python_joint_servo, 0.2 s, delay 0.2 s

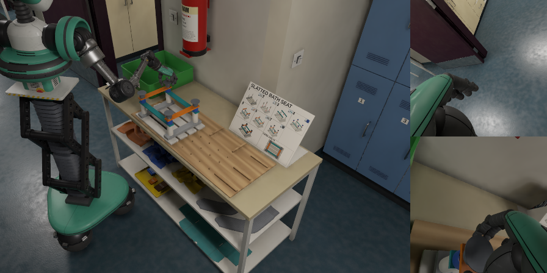R joints -11 34 14 104 4 -80 62, 377 -512 173, -1 1 -100, 43 -90 -1, 47, tips 15 16 124, 24 78 125, 6 78 125, -10 41 65, -21 39 58. L joints 28 121 -54 138 59 -26 54, 329 379 331, -1 0 -100, -100 -1 1, 96, tips 15 12 123, 21 -106 124, 4 -106 125, -13 -107 122, -28 -104 102. Torso joints 419. Base. Camera -1293 -977 1220, 76 10 -65, 15 -99 2
right.servo_j([-0.197, 0.598, 0.242, 1.821, 0.071, -1.401, 1.079])
right.gripper.move(0.047)
right.move_thumb(0.015, 0.016, 0.124)
right.move_index(0.024, 0.078, 0.125)
right.move_middle(0.006, 0.078, 0.125)
right.move_ring(-0.010, 0.041, 0.065)
right.move_little(-0.021, 0.039, 0.058)
left.servo_j([0.494, 2.114, -0.936, 2.405, 1.025, -0.460, 0.940])
left.gripper.move(0.096)
left.move_thumb(0.015, 0.012, 0.123)
left.move_index(0.021, -0.106, 0.124)
left.move_middle(0.004, -0.106, 0.125)
left.move_ring(-0.013, -0.107, 0.122)
left.move_little(-0.028, -0.104, 0.102)
torso.move(0.419)
base.move(0.000, 0.000, 0.000)

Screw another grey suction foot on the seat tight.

right.servo_j([-0.506, 0.896, 0.368, 1.767, 0.824, -0.841, 0.224])
right.move_index(0.024, 0.077, 0.125)
right.move_middle(0.006, 0.077, 0.125)
right.move_ring(-0.010, 0.040, 0.066)
right.move_little(-0.021, 0.039, 0.059)
left.servo_j([0.492, 2.115, -0.933, 2.404, 1.030, -0.461, 0.937])
